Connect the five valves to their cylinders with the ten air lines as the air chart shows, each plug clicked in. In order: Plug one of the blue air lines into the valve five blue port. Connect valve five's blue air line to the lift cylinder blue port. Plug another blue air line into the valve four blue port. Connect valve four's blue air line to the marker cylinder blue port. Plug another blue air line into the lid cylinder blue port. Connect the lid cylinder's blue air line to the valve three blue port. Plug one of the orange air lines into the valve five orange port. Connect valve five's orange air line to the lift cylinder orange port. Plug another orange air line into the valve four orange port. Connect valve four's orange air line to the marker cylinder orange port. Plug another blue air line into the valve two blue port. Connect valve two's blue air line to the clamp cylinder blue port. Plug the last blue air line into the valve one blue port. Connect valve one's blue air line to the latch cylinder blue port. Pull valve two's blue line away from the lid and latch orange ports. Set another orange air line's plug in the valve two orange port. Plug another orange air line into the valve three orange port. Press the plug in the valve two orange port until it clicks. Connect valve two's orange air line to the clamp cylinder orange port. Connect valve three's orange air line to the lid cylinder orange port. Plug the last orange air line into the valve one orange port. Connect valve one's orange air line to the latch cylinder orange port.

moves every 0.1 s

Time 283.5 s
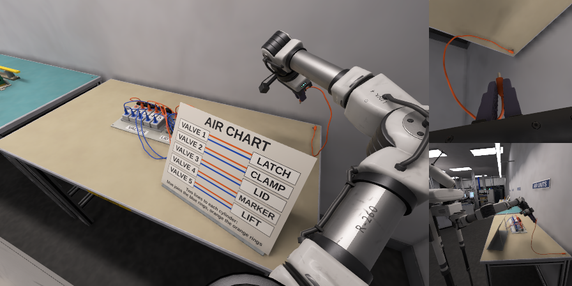C544 R578587399560577524463500593010e573548300

hold
hold
B500501500
B501503500
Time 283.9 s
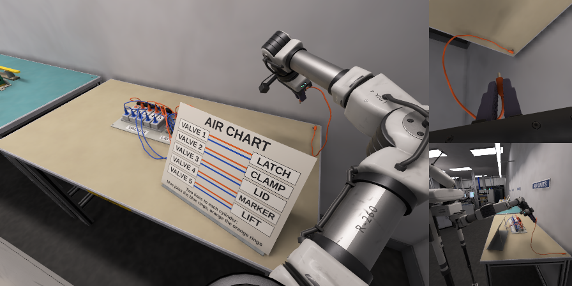C544 R578587399560577524463500593010e573548300

B501506500
B502509500
B502512500
B503515500
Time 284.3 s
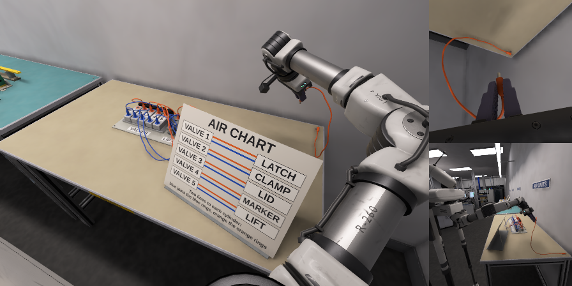C544 R578587399560577524463500593010e573548300

B504517500
B504520500
B505522500
B505525500
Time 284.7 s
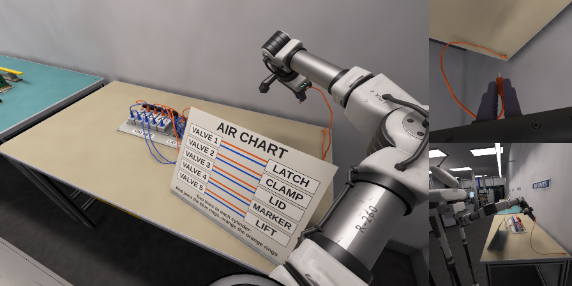C544 R578587399560577524463500593010e574548300

B506527500
B506530500
B506531500
B506534500
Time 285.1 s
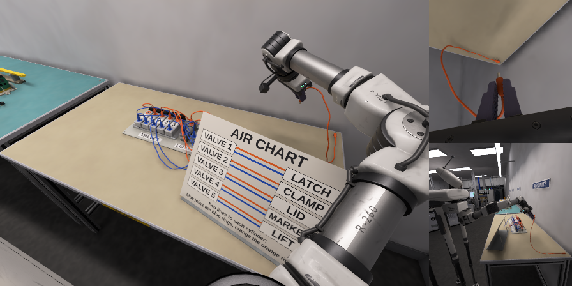C544 R578587399560577524463500593010e574548299

B507535500
B508538500
B508539500
B508541500
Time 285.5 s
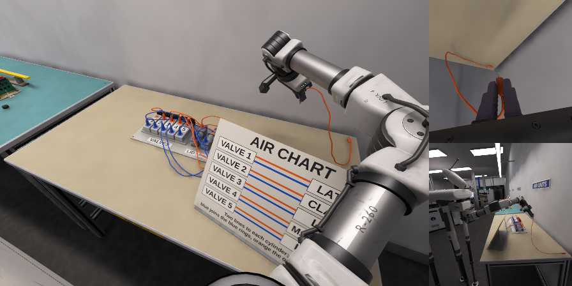C544 R578587399560577524463500593010e575548299

B509542500
B509544500
B510546500
B510547500
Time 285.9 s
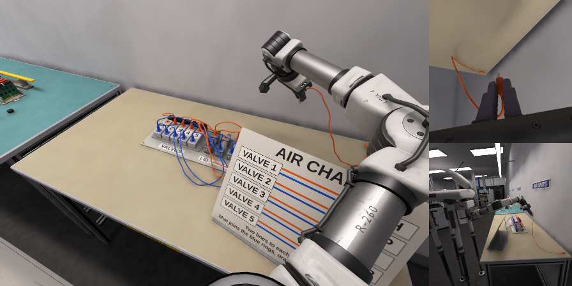C544 R578587399560577524463500593010e575548299

B510547500
B509548500
B510549500
B510549500
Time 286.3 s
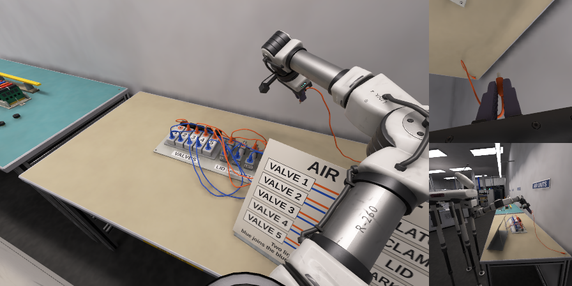C544 R578587399560577524463500593010e575548299

B510549500
B510550500
B510550499
B510550500
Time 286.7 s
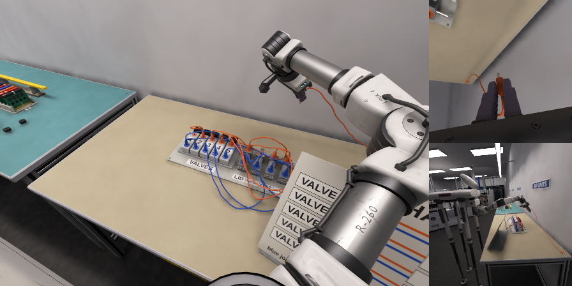C544 R578587399560577524463500593010e575548299

B510550500
B510549500
B510548500
B510548500
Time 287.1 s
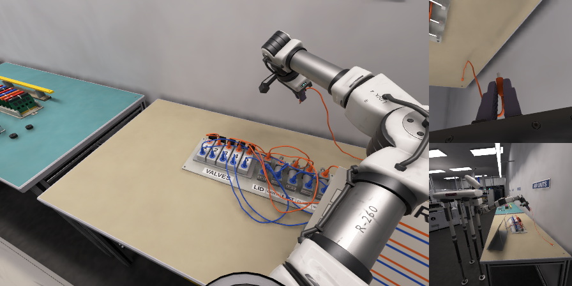C544 R578587399560577524463500593010e575548299

B510547500
B510546500
B509545500
B509544500
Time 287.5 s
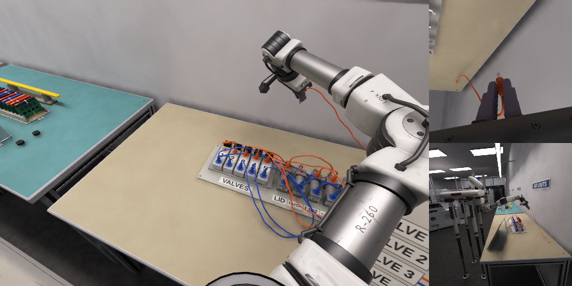C544 R578587399560577524463500593010e575548299

B508542500
B508540500
R501500500 B508538500
B508537500
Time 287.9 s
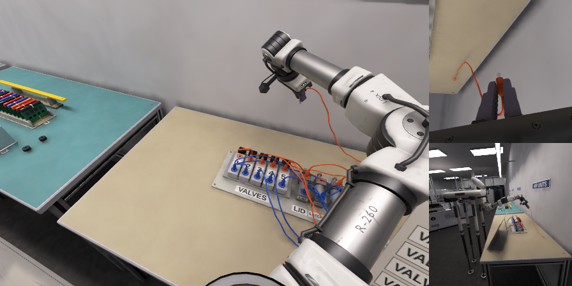C544 R578587399560577524463500593010e575548299

B507535500
B507533500
B506530500
B506528500
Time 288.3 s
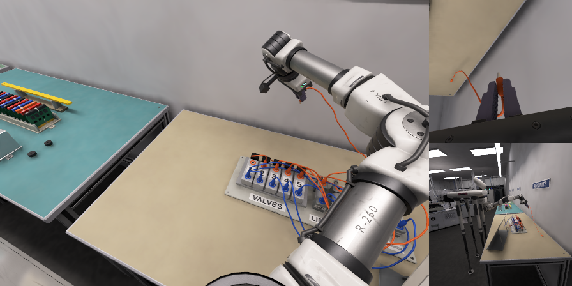C544 R578587399560577524463500593010e574548299

B505526499
B505524500
B504521500
B504519500
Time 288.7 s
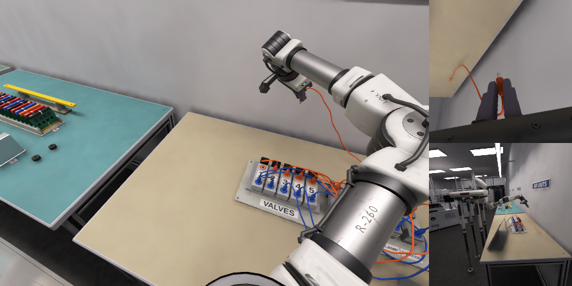C544 R578587399560577524463500593010e574548300

B503516500
B503513500
B502510500
B502508500
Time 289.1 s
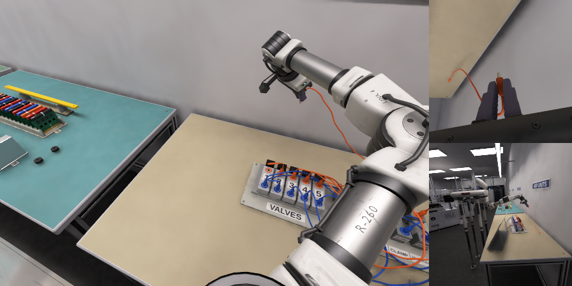C544 R578587399560577524463500593010e573548300

B501505500
hold
hold
hold
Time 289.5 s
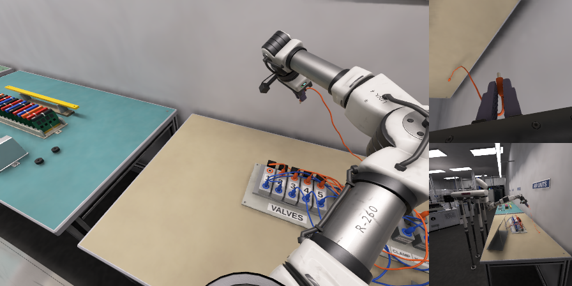C544 R578587399560577524463500593010e573548300

hold
hold
R492502491
R484505480
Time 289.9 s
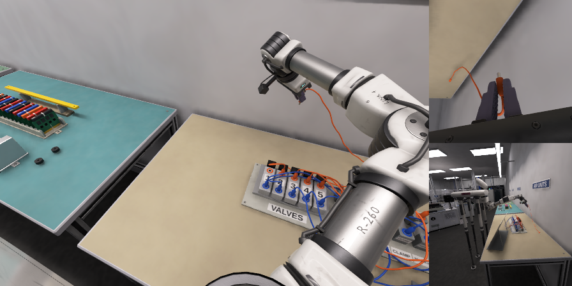C544 R577587398560577524463500593010e573548300

R473509467
R467512459
R463518455
R462524456e509502488
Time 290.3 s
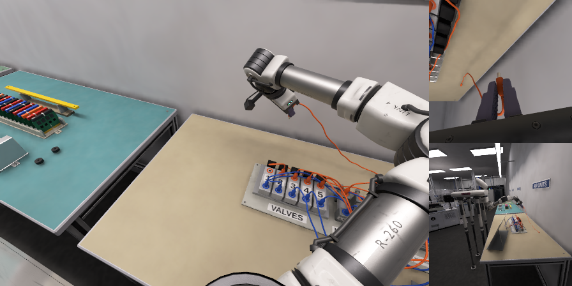C544 R563593381560576524463499593010e578546293

R463532460e507510496
R464539465
R467546469
R470549472499500500500
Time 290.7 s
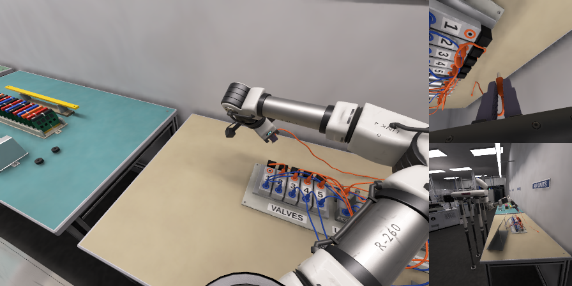C544 R551606369560576524463499593010e580550292

R482551473
R494549474
R509535479e513519489
R517519487e513510484
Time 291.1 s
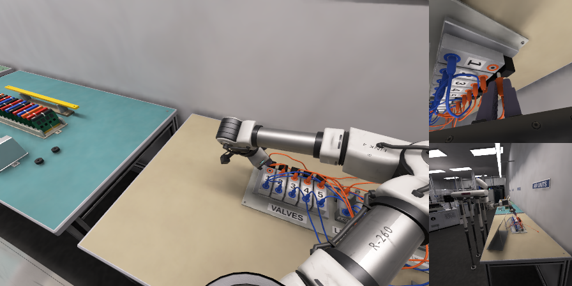C544 R548625358560576524463500593010e582558292

R515507494
hold
hold
hold
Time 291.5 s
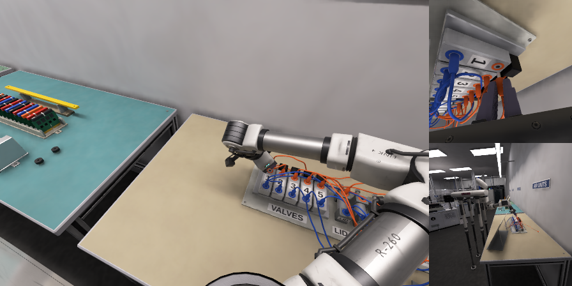C544 R551626357560576524463500593010e585558289

hold
hold
R500503500
R500506500
R500509500
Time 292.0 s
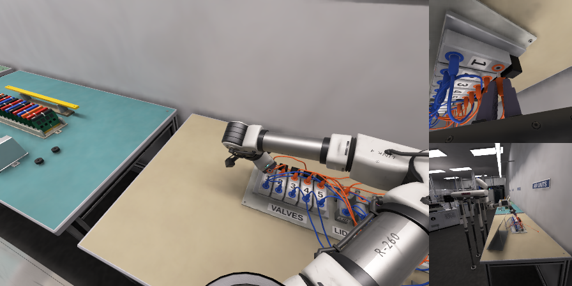C544 R551628357560576524463500593010e584559290

R500508500
R500508500
R500509500
R500510499
